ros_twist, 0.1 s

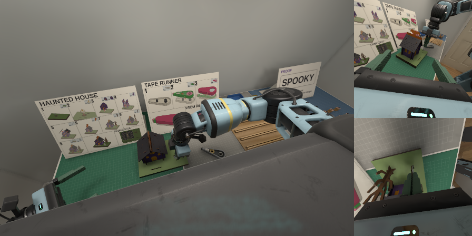R 337 -93 76, 1 11 -99, -100 1 0, 2. L 286 238 160, 45 -88 -14, -89 -46 -1, 109. Base. Camera 97 -22 623, 62 -18 -76, -28 -96 0

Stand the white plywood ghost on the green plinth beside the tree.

right_twist: {linear: {x: -0.004, y: -0.001, z: -0.013}, angular: {x: 0.00, y: 0.00, z: 0.00}}
right_gripper: {position: 0.000}
left_twist: {linear: {x: 0.000, y: 0.000, z: 0.000}, angular: {x: 0.00, y: 0.00, z: 0.00}}
left_gripper: {position: 0.109}
cmd_vel: {linear: {x: 0.000, y: 0.000}, angular: {z: 0.00}}
